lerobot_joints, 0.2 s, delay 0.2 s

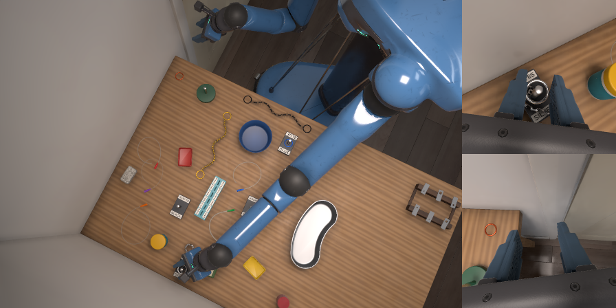R joints -1 -5 143 -23 -107 -155, 432 -289 143, 48 -36 -80, -59 -80 0, 46. L joints 21 48 45 16 -52 156, 803 444 72, 69 3 -73, 4 -100 0, 31. Torso joints 590. Base. Camera 564 357 1526, -5 -14 -99, -92 39 -1
{"right_j1.pos": -1.4, "right_j2.pos": -4.9, "right_j3.pos": 143.3, "right_j4.pos": -22.6, "right_j5.pos": -106.7, "right_j6.pos": -154.8, "right_grip.pos": 49, "left_j1.pos": 21.3, "left_j2.pos": 47.6, "left_j3.pos": 44.9, "left_j4.pos": 16.5, "left_j5.pos": -51.9, "left_j6.pos": 155.8, "left_grip.pos": 33, "t1.pos": 590.3, "forward.pos": 0.0, "left.pos": 0.0, "turn_left.pos": 0.0}

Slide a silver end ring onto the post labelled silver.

{"right_j1.pos": -1.4, "right_j2.pos": -4.9, "right_j3.pos": 143.3, "right_j4.pos": -22.5, "right_j5.pos": -106.7, "right_j6.pos": -154.8, "right_grip.pos": 49, "left_j1.pos": 21.2, "left_j2.pos": 49.1, "left_j3.pos": 36.4, "left_j4.pos": 18.3, "left_j5.pos": -45.0, "left_j6.pos": 153.1, "left_grip.pos": 20, "t1.pos": 590.3, "forward.pos": -0.1, "left.pos": 0.2, "turn_left.pos": 0.0}
